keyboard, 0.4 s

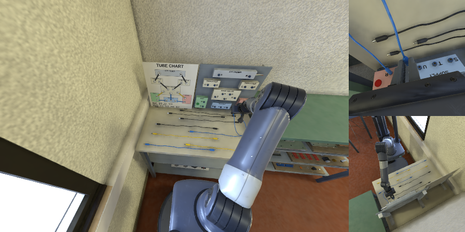R 448 643 597, 3 86 51, -100 0 7, 11. Camera 1486, 0 75 66, 100 0 0

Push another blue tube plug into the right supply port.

> d4 w1 e1 x11
